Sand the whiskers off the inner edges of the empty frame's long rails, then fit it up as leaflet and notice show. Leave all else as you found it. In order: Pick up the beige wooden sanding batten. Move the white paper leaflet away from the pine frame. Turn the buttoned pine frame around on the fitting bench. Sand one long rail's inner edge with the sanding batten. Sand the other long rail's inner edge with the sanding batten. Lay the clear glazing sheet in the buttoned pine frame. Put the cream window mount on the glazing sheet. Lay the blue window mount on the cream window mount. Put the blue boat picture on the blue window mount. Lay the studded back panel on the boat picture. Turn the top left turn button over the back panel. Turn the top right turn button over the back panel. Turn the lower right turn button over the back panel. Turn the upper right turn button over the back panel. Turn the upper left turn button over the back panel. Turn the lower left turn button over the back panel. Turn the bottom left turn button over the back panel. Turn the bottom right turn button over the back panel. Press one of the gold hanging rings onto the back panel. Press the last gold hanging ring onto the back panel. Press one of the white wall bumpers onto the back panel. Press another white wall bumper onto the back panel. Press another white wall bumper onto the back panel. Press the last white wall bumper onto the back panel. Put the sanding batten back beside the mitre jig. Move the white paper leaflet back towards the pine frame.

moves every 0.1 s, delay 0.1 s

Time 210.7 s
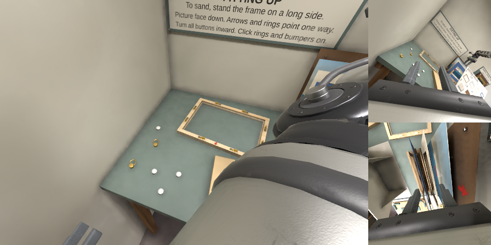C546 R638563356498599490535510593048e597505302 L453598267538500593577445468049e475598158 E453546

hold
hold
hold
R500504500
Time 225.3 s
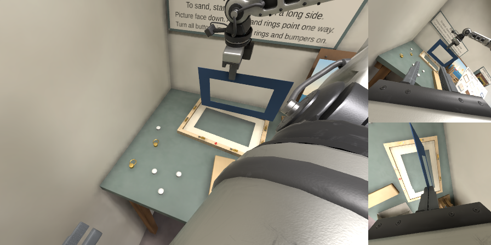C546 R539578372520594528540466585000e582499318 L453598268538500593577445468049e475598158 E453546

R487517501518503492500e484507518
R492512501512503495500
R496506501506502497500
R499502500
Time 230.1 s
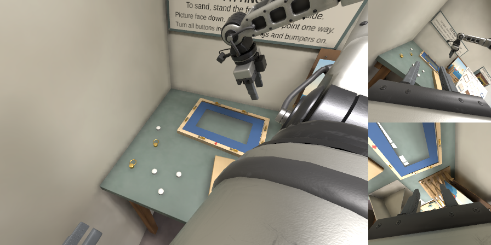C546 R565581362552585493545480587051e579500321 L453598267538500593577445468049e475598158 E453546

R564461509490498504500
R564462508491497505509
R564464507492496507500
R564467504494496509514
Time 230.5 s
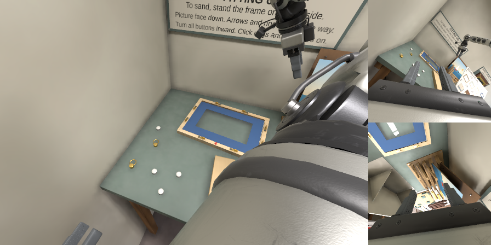C546 R596562366545588482543497590068e585492309 L453598268538500593577445468049e475598158 E453546

R562476499498496513500
R560485494504496517517
R559495488510496522500
R556502484513497525509
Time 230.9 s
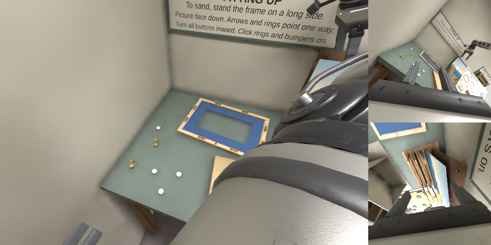C546 R619555364526596486538503592099e591494303 L453598267538500593577445468049e475598158 E453546

R544505486512497522500
R530505490509498516500
R515502495505499508500
R505500499
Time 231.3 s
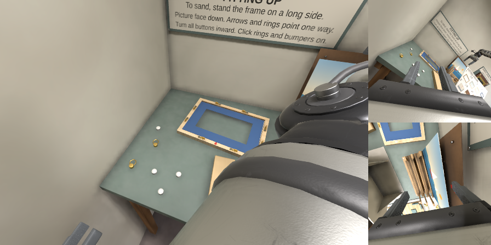C546 R636557359497600502536499593108e600505296 L453598267538500593577445468049e475598158 E453546

hold
hold
R500504500
R500509500
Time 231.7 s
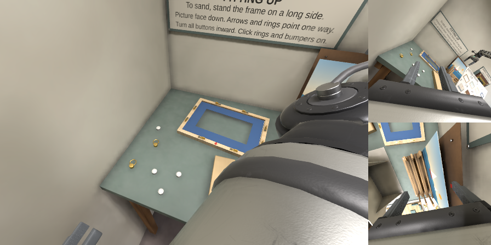C546 R637557359497600503535499594108e600506296 L453598268538500593577445468049e475598158 E453546

R500517500
R500522501
R500520501
R500514500500500500493
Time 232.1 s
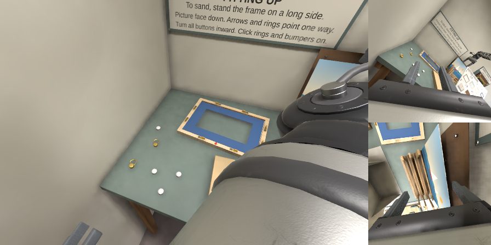C546 R637565359497600503535499594108e602509295 L453598267538500593577445468049e475598158 E453546

R500507500
R500502500500500500483
R500500500499500500500
R500500500499500501481
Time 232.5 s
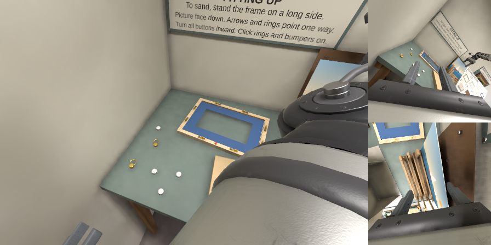C546 R637567359497600503535499594084e602509295 L453598268538500593577445468049e475598158 E453546

R500500500499500501500
R500500499499500500481
R500500499498500500500
R500500500498500501481
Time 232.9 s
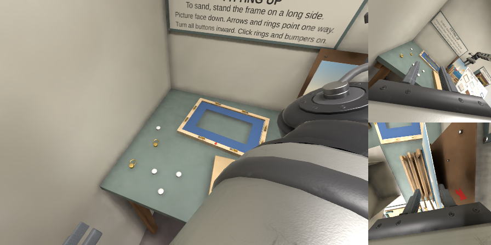C546 R637567359496600501535501594046e602510296 L453598268538500593577445468049e475598158 E453546

hold
R499500500499500500482
R500499499499500500500
R500500499499500500492
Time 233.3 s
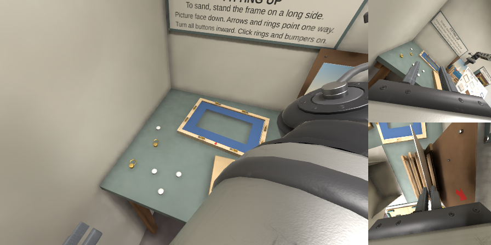C546 R637567359495600499535503594008e601510298 L453598268538500593577445468049e475598158 E453546

hold
R500500501500500500500
R500497500
R498492500
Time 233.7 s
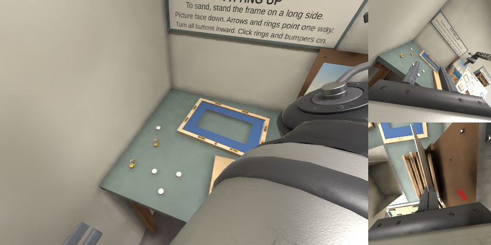C546 R637567358495600497535504594000e601510299 L453598268538500593577445468049e475598158 E453546

R491488501502500499500
R481487504502500499500
R466491511
R452497518501500500500
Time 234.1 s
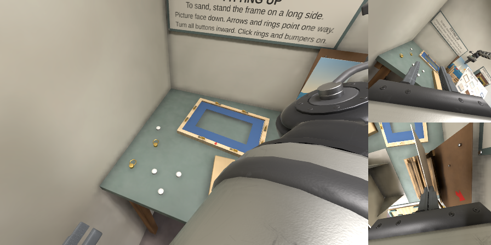C546 R628562361496600499535502594000e600505296 L453598268538500593577445468049e475598158 E453546

R444500520
R442500520e495495506
R443499520
R443500521
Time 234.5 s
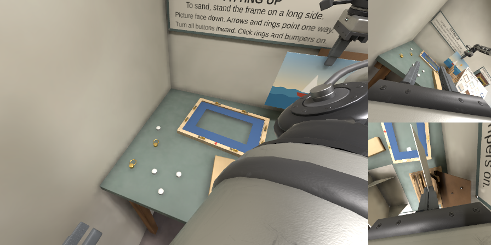C546 R607562368496600500535501594000e599502297 L453598268538500593577445468049e475598158 E453546

R443500521
R443500521501500500500
R443500520
R443501519
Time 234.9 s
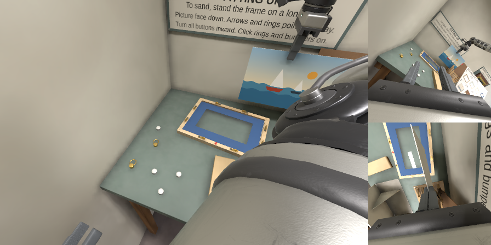C546 R582562377497600501535501594000e594502304 L453598268538500593577445469049e475598158 E453546

R444503517503500499500
R446506512507501497500
R451512502513504493500
R455519491519505489500e496488497
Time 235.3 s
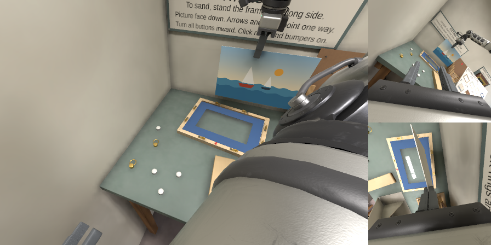C546 R559564384501600507536493593000e589504314 L453598267538500593577445469049e475598158 E453546

R462524484521505489500
R468527482519504491500
R472529481516504492500
R473529482515504492500
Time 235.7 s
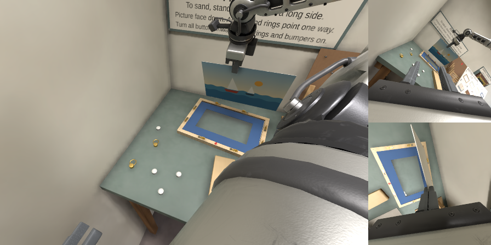C546 R541577376519591537538458582000e584499316 L453598268538500593577445469049e475598158 E453546

R478523486512504493500
R485516490509503496500
R492508495
hold
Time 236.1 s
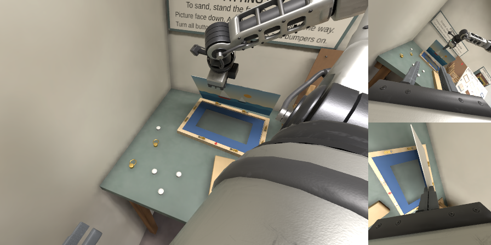C546 R534584371527584548538445575000e580505323 L453598267538500593577445469049e475598158 E453546

hold
hold
R501503501500500499500
R501506501
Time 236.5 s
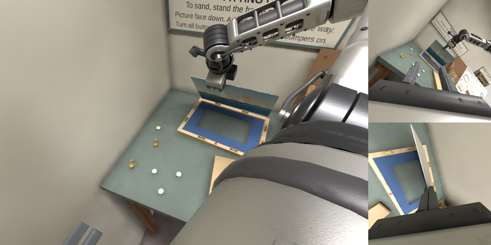C546 R534585371527583548538445574000e580507324 L453598268538500593577445468049e475598158 E453546

R502511502
R502513503
R502513503
R501509504
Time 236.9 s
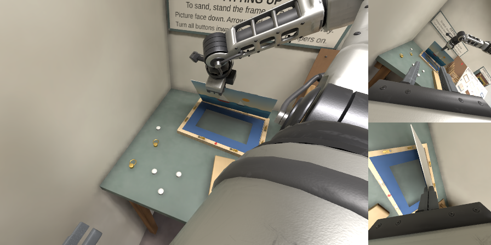C546 R535589372528583548537445575000e580509325 L453598268538500593577445468049e475598158 E453546

R500505503
R500503502501500500500
hold
R500501501500499501500
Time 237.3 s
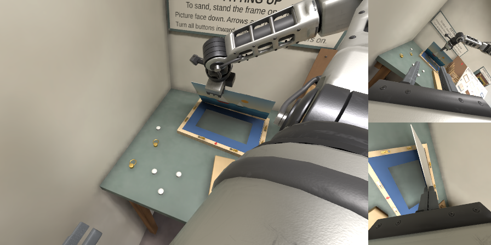C546 R535591374528583548538444574000e580512326 L453598268538500593577445468049e475598158 E453546

R502501501501499502500
R504502500501499502500
R505502499501498502500
R505502499501498502500
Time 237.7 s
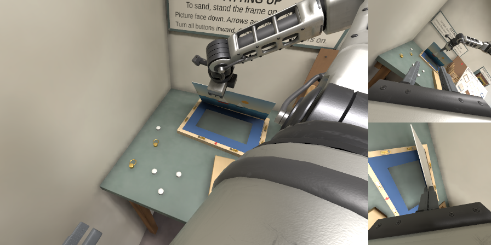C546 R536592374525583549538445574000e580510325 L453598268538500593577445468049e475598158 E453546

R504501500
R503502499500499501510
R500505495499500501509
R496511488496500502522
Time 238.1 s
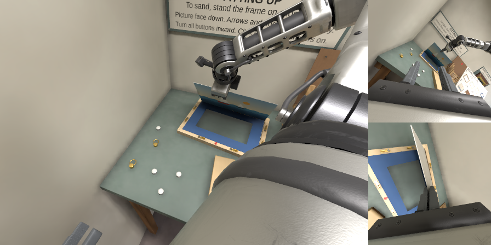C546 R538593373522583551538445575010e581507323 L453598268538500593577445468049e475598158 E453546

R492520481492500503500
R490527477490501504514
R489533476489501504500
R489537477489501504503
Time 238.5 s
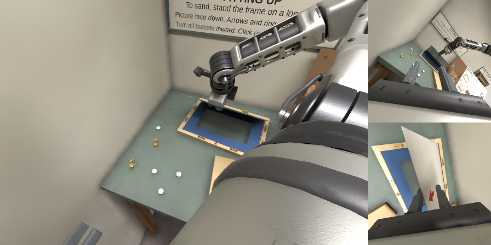C546 R533604364518591538541458581031e582515325 L453598268538500593577445468049e475598158 E453546

R491537481491500503500
R493535485493500502500
R494533489495500502500
R495531491496500502500
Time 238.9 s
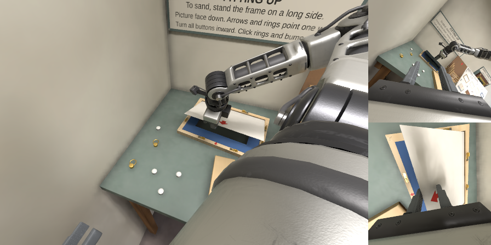C546 R530618357515595528543468585034e583528327 L453598268538500593577445469049e475598158 E453546

R496526492
R496520491498500501500
R496509490
R496495491
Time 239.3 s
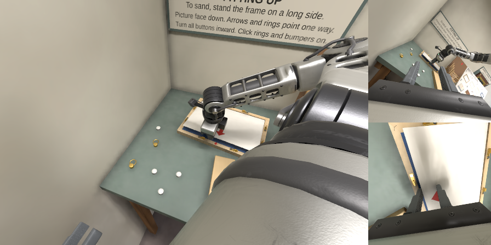C546 R528628353513596525543472586034e584541326 L453598267538500593577445469049e475598158 E453546

R495479491
R497467493500501500500
R505461497498505498500
R517460502496509495503
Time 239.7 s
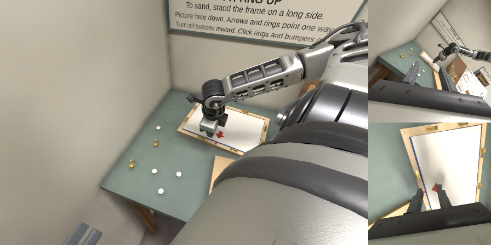C546 R527618350513596524544472585034e583534326 L453598268538500593577445468049e475598158 E453546

R536460510493517491500
R554460517491525487500
R563460521489529485500
R565460521489529484505
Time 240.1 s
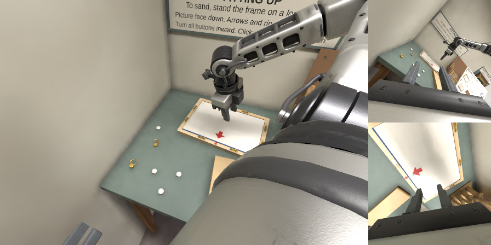C546 R545601355532594508563472572037e582512325 L453598268538500593577445468049e475598158 E453546

R566460518489524486500
R568460514488516488506
R569462509489505491500
R570464505489495495506
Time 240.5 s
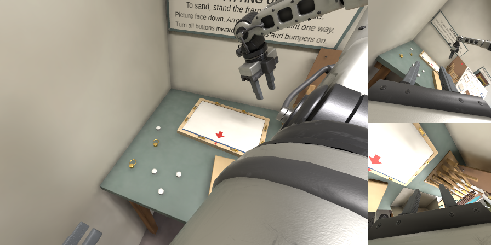C546 R577582363549585479577470557048e581499319 L453598267538500593577445468049e475598158 E453546

R572464501489488497500
R573464499489485498507
R572465498489484499500
R572466499489483500507
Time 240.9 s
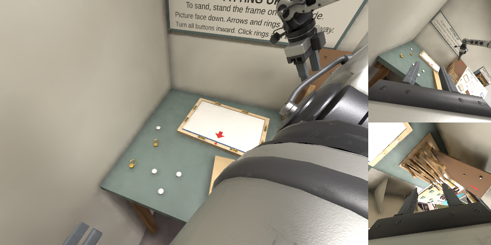C546 R604568362554580475566478572061e583493313 L453598268538500593577445468049e475598158 E453546

R573466500489483500500
R572467499491483500524
R570475500498484504500
R566485500505485509516
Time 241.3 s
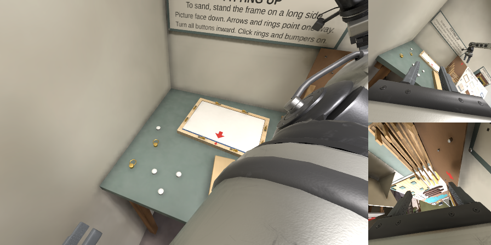C546 R635554362558579478547490588092e586491306 L453598267538500593577445468049e475598158 E453546

R554494501509488511500
R538499501509492510500
R519501502506495506500
hold
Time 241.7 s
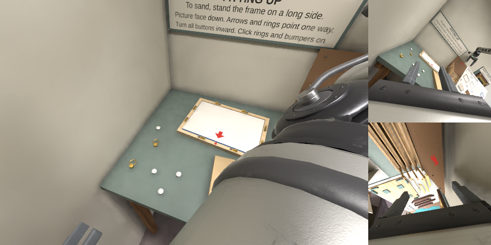C546 R656551362547588497535485593108e595499300 L453598268538500593577445468049e475598158 E453546

R500501501
hold
hold
R500504501
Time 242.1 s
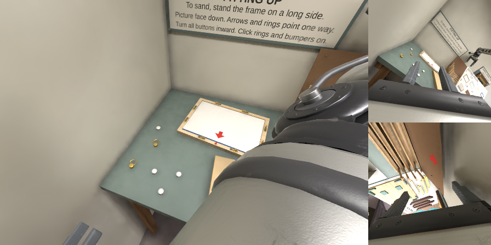C546 R656551362547588497534485593108e595499300 L453598268538500593577445468049e475598158 E453546

R500509502
R501517503
R501522503
R501520503
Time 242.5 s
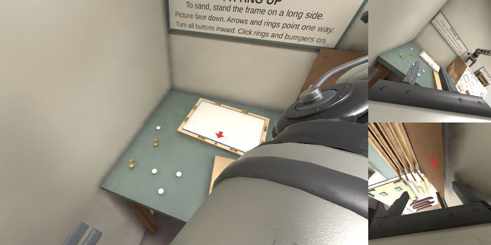C546 R656556363547588497534485593108e596500301 L453598268538500593577445468049e475598158 E453546

R500514502500500500493
R500507501
R500502500499500501478
R500500500497500501500
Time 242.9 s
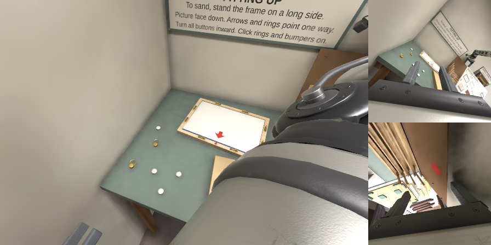C546 R656561363546589497534485593084e596503302 L453598268538500593577445468049e475598158 E453546

R500500499496500501481
R499501499496500502500
R500500499496500502481
R500500499495500501500
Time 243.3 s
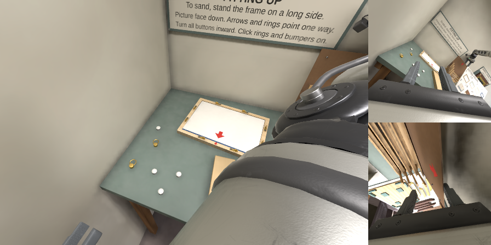C546 R656561363544589492535491593050e596505305 L453598268538500593577445468049e475598158 E453546

R500500499495500501481
R500500499496500501500
R500499499496500502482
R499500499496500502500
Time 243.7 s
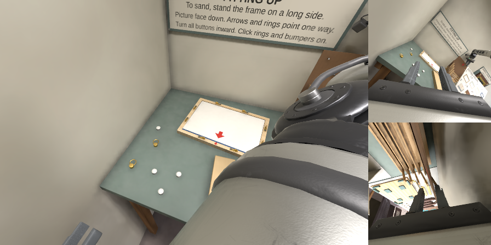C546 R656561362543589486535498594012e594507309 L453598268538500593577445468049e475598158 E453546

R499501499496500501492
R500500499497500501500
R501500501498500501500
R500496500500500500500
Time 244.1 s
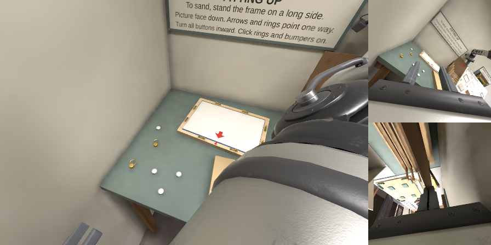C546 R656561362540589481535504594002e593511313 L453598268538500593577445468049e475598158 E453546

R498491499502500499500
R490485501503500499500
R477484505503500499500
R460487511503500499500
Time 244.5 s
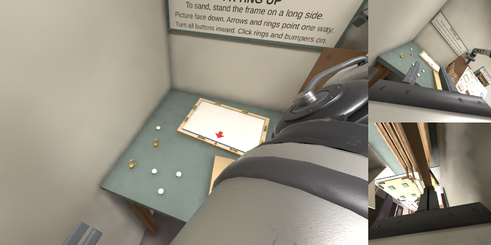C546 R651556363542589483535501594002e592505309 L453598268538500593577445468049e475598158 E453546

R446490515504500499500e496476488
R440491517504500499500
R439492518503500499500
R439492518503500499500
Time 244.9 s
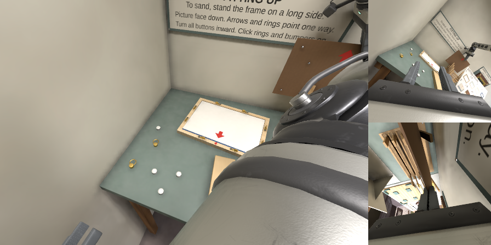C546 R630553369544589488535496594002e591497306 L453598268538500593577445469049e475598158 E453546

R439493518503500500500
R440492517504500500500
R440493518504500499500
R440493518503500499500
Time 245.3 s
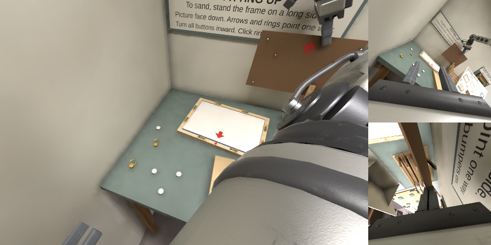C546 R604549377545589493535490593002e584491309 L453598268538500593577445469049e475598158 E453546

R441494516502498500500
R447499510500493501500
R454504504498486501500
R462510496495479502500
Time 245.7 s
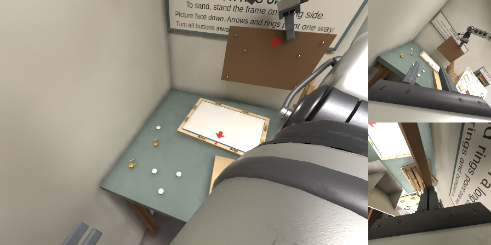C546 R580548382546589497528489595002e576489315 L453598268538500593577445469049e475598158 E453546

R468514490493473503500
R471516487491470504500
R472517486491470503500
R471517487491470503500
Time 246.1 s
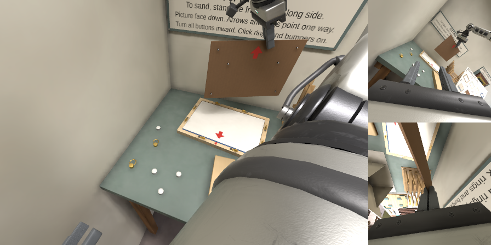C546 R566554378542590505488500599002e577489314 L453598268538500593577445468049e475598158 E453546

R472517487491469502500
R475515489492469501500
R477513492494470499500
R481510496497470497500
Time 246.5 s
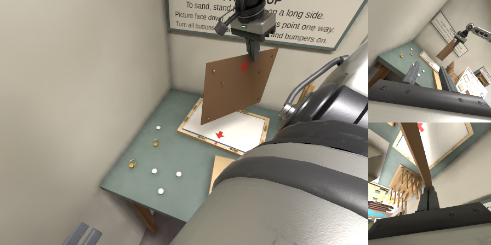C546 R554561373537592513444511582002e580491314 L453598268538500593577445468049e475598158 E453546

R485509499499469496500
R487507501500469495500
R487506501500470494500
R487506502500470494500
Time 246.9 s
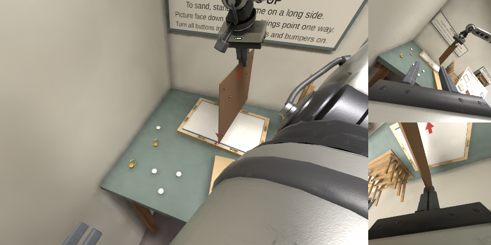C546 R547565373534590528414517549002e581492314 L453598268538500593577445468049e475598158 E453546

R487506502501469494500
R487505501501469494500
R486505501501469494500
R486506501501469494500
